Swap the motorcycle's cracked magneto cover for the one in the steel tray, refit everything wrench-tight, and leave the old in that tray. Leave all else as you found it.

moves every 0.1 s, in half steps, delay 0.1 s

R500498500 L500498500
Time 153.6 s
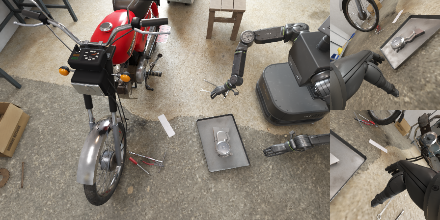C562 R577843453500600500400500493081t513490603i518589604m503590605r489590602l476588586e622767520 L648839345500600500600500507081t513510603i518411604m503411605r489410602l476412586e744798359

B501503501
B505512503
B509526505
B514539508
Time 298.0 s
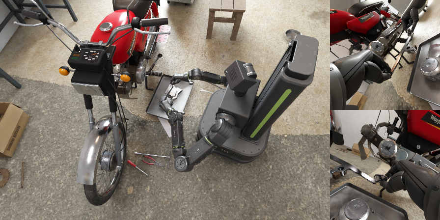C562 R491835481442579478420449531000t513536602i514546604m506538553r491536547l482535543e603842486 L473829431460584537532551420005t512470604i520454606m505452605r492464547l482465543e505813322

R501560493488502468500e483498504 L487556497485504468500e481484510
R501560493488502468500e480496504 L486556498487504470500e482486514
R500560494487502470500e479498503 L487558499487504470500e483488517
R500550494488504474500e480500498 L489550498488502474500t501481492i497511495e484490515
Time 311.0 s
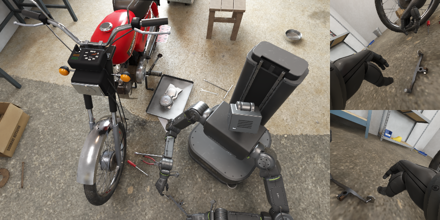C562 R475852288518591463436483425014t512521604i513559605m506536562r492534555l482532550e491838393 L515849252470595502595529514030t513482605i520440606m505439605r492467555l482467550e625808250

hold
R500498500 L500498500
R500490500e500488500 L500488500e500488500
R500474500e500474500 L500474500e500474500
R500462500e500462500 L502462501e500460500
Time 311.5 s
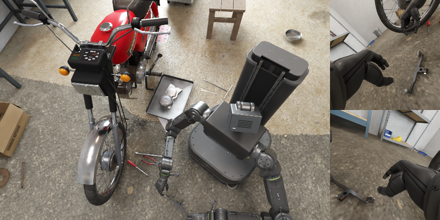C562 R475851287518591463436483425014t512521604i513559605m506536562r492534555l482532550e491838393 L515848252470595502595529514030t513482605i520440606m505439605r492467555l482467550e625808250

R500462500e500462500 L502462501e500462500
Le500474500
hold
hold
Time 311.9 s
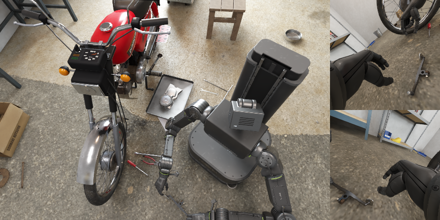C562 R474846287518591463436482425014t512521604i513559605m506536562r492534555l482532550e491832393 L515843252470595502595529514030t513482605i520440606m505439605r492467555l482467550e625802250

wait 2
B500500499
B500500496
B499499491
B499499486
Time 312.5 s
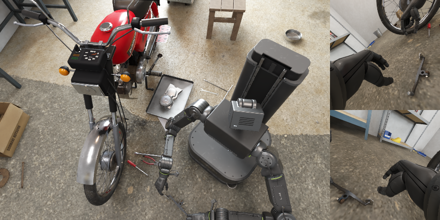C562 R474846288518591463435483426014t512521604i513559605m506536562r492534555l482532550e491832393 L515843253470595502595529514030t513482605i520440606m505439605r492467555l482467550e624802250

B499498481
B499498476
B498498471
B497498466
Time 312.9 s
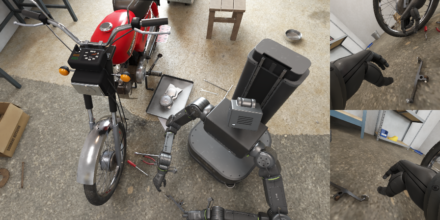C562 R470846294516591462432483429014t512521604i513559605m506536562r492534555l482532550e493832399 L509843257470595504595529509030t513482605i520440606m505439605r492467555l482467550e618802249

B497497462
B497496457
B497496453
B496496448
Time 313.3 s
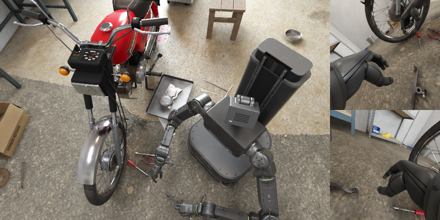C562 R463846308512591461425483437014t512521604i513559605m506536562r492534555l482532550e497832409 L498843267471595507596529499030t513482605i520440606m505439605r492467555l482467550e605802247

L500498500 B496496444
B495496440
B495495436
B495495432
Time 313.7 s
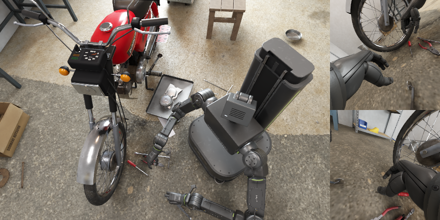C562 R457846327506591460417482448014t512521604i513559605m506536562r492534555l482532550e505832425 L485843281472595511595529486030t513482605i520440606m505439605r492467555l482467550e587802247

B495495429
B495495426
B494494423
B494494421
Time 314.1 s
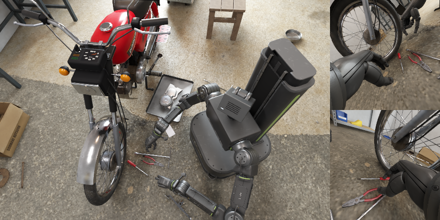C562 R451846359497591459407483467014t512521604i513559605m506536562r492534555l482532550e518832442 L469843308475595517589529465030t513482605i520440606m505439605r492467555l482467550e563802251

B494494418
B494494416
B494493414
B494493412
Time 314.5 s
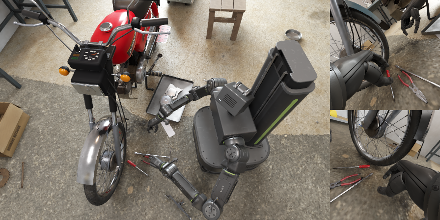C562 R453846393488591461402483490014t512521604i513559605m506536562r492534555l482532550e538832458 L459843339480595522578529445030t513482605i520440606m505439605r492467555l482467550e537802262

B493493411
B493493410
B493493409
B493494408
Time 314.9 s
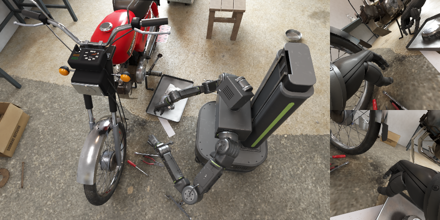C562 R465846428478591466403482515014t512521604i513559605m506536562r492534555l482532550e563832470 L457842375486595527562529427030t513482605i520440606m505439605r492467555l482467550e513801281

B493494408
B493493408
B493493409
B493493409
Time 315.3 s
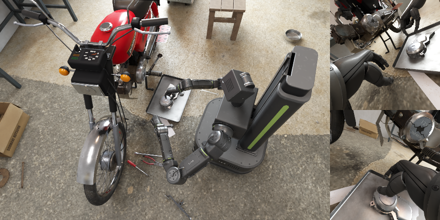C562 R485846460470591472410483540014t512521604i513559605m506536562r492534555l482532550e591832475 L464843411494595529541529413030t513482605i520440606m505439605r492467555l482467550e493801306

B493494410
B494494411
B494494413
B494493414
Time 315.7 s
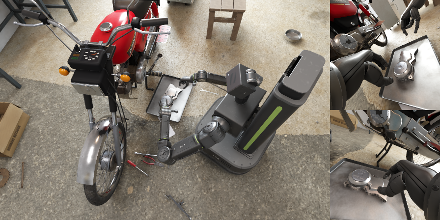C562 R513846486464591481423482562014t512521604i513559605m506536562r492534555l482532550e619832472 L480843444501595530517529406030t513482605i520440606m505439605r492467555l482467550e481802334

B494493416
B494494419
B494494422
B494494424
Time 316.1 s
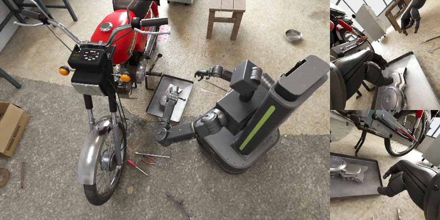C562 R541846501461591489438483577014t512521604i513559605m506536562r492534555l482532550e644832464 L499843467508595529497529404030t513482605i520440606m505439605r492467555l482467550e476802363

B494494426
B495495430
B495495434
B496496437
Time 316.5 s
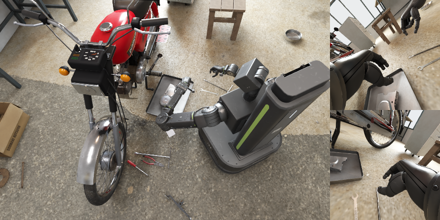C562 R574846510459591499458482589014t512521604i513559605m506536562r492534555l482532550e664832452 L526842487514595526474529408030t513482605i520440606m505439605r492467555l482467550e479802389

B496496441
B496496445
B496496449
B496496453
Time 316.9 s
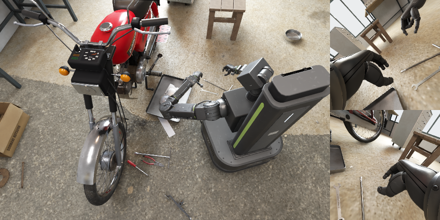C562 R596846512460591505473483595014t512521604i513559605m506536562r492534555l482532550e677832439 L545843497518595524460529413030t513482605i520440606m505439605r492467555l482467550e484802408

B497497458
B498497463
B498498468
B498498473
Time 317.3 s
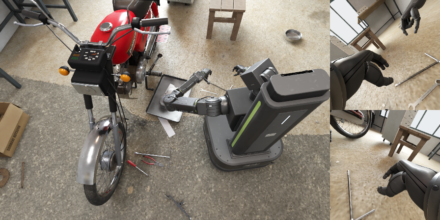C562 R617846510461591511486482598014t512521604i513559605m506536562r492534555l482532550e686832428 L564843503521595521448529420030t513482605i520440606m505439605r492467555l482467550e490802422

B498498477
B499498482
B499499487
B499500493
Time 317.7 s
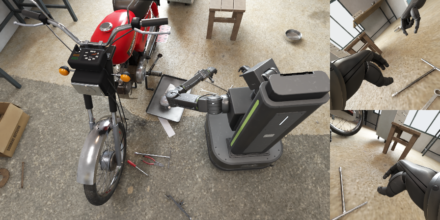C562 R626846509462591513493482598014t512521604i513559605m506536562r492534555l482532550e690832422 L573843505523595520443529423030t513482605i520440606m505439605r492467555l482467550e494802429

hold
hold
hold
Lt500501500i500497500m500501499
Lt500509501i498489501m499511493
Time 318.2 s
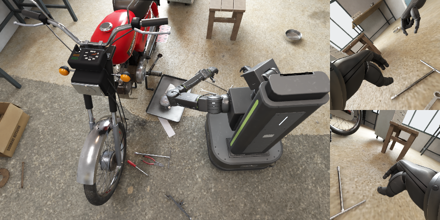C562 R629846508462591514494483598014t512521604i513559605m506536562r492534555l482532550e690832420 L575843505523595519442529424030t513482605i520440606m505439605r492467555l482467550e495802430

Lt500519501i496480501m499521479
Lt500525499i494476499m500520467
Lt500520497i494483497m501512466
Li496491497
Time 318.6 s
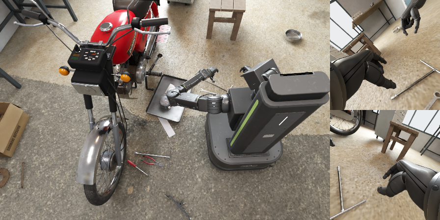C562 R629846508462591514494483598014t512521604i513559605m506536562r492534555l482532550e690832421 L575843505523595519442529424042t513495606i518424607m504456591r492467555l482467550e495802430

hold
Lm500501497
Rt500499500
Rt507502501i500504501m499500502r500500501
Rt528516497i500521499m499505520r500498508l501500502
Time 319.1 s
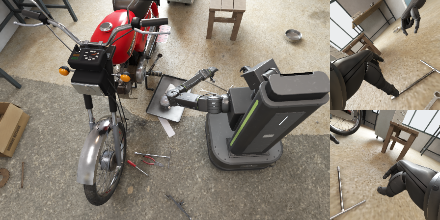C562 R629846508462591514494483598014t512521604i513559605m506536562r492534555l482532550e690832421 L575843505523595519442529424060t513510603i513411604m505463563r492467555l482467550e495802430

Rt542533485i503542491m497530541r498510533l499502518
Rt537547471i507550482m497574533r494549544l492526536
Rt512551463i509540478m495586505r494585520l485560527
Rt493539470i507520486m502563485l486564506
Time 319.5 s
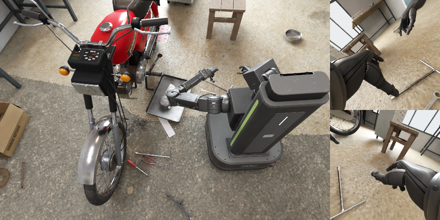C562 R629846508462591514494483598020t554548592i515598599m501564603r490543589l481535569e690832421 L575843505523595519442529424060t513510603i513411604m505464563r492467555l482467550e495802430

Rt492519485i504508492m503522487r500535489l490543489
Rt493507496i501499501m503501498r500510492l498514492
Rt499500500i499483510m502487507r500498500l500503498
Rt501498502i497463510m501469510r501482506l502491505
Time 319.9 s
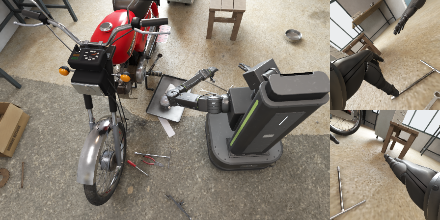C562 R629846508462591514494483598024t552585564i522618584m503623591r486614590l467598576e690832421 L575843505523595519442529424060t513510603i513411604m505464563r492467555l482467550e495802430

Rt505495503i498458503m500459505r503462506l504475507
Rt502497502i499469495m500461496r503459499l505467502
Rt501498502m500478494r502470493l504470495
Rt501499501i500494496
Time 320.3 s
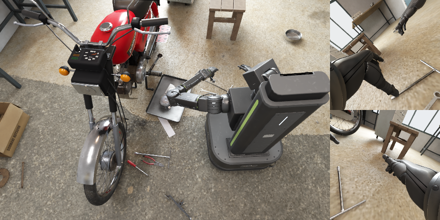C562 R629846508462591514494483598000t554582566i520578593m504587600r488587596l470581583e690832421 L575843505523595519442529424060t513510603i513411604m505464563r492467555l482467550e495802430

Rt501499500m500497498
Lt500496501i500501500
R502494510507502501500 L504506498499500502500t500491500i500506502
R507490522516506503500 L508514499497500503500t500487495i500511497
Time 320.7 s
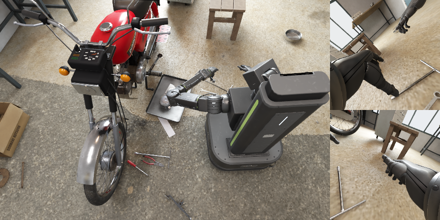C562 R629846508462591514494483598000t554581567i520568588m504571594r489566589l474558577e690832421 L575843505523595519442529424060t513510603i513411604m505464563r492467555l482467550e495802430

R511482539527510505500 L514522499496500505500t500486488i500515490
R513478552536512508500 L516526500496498505500t500489487i500512487
R509472556543510508500 L517532499495498506500t501490491i501510489
R506470553547508510500 L521536497495498506500t502488496i501510495
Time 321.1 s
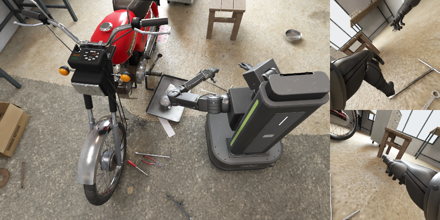C562 R630844514460588527499470595000t554581567i520568588m504571594r489565589l473557577e689833420 L577846505521596517441527424034t512493594i513428596m505464563r492467555l482467550e497803432

R500466545547500510500 L524542497495498509500i501511499
R494468537547494510500 L527544497495498509500i501511500
R486472525544486507500 L525546498492498509500t500497500i500505500
R478476513543478506500 L525546498492498509500i501504500
